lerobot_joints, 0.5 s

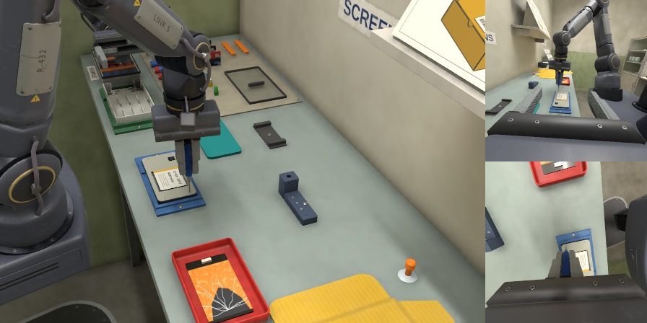R joints -10 13 -5 125 -26 47 134, 341 -207 78, 0 0 -100, -94 34 0, 12. L joints 20 37 2 110 53 89 -147, 371 100 164, -20 -98 0, -98 20 0, 94. Torso joints 498. Base. Camera -14 -908 640, 46 68 -58, 83 -55 1
{"right_j1.pos": -10.3, "right_j2.pos": 12.6, "right_j3.pos": -4.8, "right_j4.pos": 125.4, "right_j5.pos": -26.1, "right_j6.pos": 47.3, "right_j7.pos": 134.5, "right_grip.pos": 11, "left_j1.pos": 20.3, "left_j2.pos": 37.4, "left_j3.pos": 1.7, "left_j4.pos": 109.5, "left_j5.pos": 53.0, "left_j6.pos": 88.6, "left_j7.pos": -147.5, "left_grip.pos": 85, "t1.pos": 498.4, "forward.pos": 0.0, "left.pos": 0.0, "turn_left.pos": 0.0}

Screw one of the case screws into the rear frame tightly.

{"right_j1.pos": -10.5, "right_j2.pos": 12.5, "right_j3.pos": -5.1, "right_j4.pos": 125.7, "right_j5.pos": -26.2, "right_j6.pos": 46.8, "right_j7.pos": 136.4, "right_grip.pos": 0, "left_j1.pos": 20.3, "left_j2.pos": 37.4, "left_j3.pos": 1.7, "left_j4.pos": 109.5, "left_j5.pos": 53.0, "left_j6.pos": 88.6, "left_j7.pos": -147.5, "left_grip.pos": 85, "t1.pos": 498.2, "forward.pos": -0.1, "left.pos": -0.1, "turn_left.pos": 0.0}
